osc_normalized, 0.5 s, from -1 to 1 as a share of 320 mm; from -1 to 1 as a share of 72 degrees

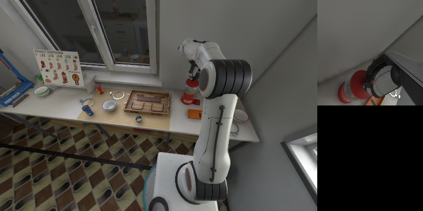R 745 -41 1058, 1 1 -100, 46 -89 0, 22, tips 23 45 177, 33 90 177, 8 87 177, -14 61 79, -31 59 72. Base. Camera 17 166 1589, 61 7 -79, 11 -99 0

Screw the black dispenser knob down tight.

[-0.001, 0.001, 0.002, 0.000, -0.001, -0.176, 0.60, 0.001, -0.045, 0.010, 0.005, 0.026, 0.005, 0.001, 0.026, 0.008, 0.000, 0.000, 0.000, 0.000, 0.000, 0.000, 0.000, 0.000, 0.000]
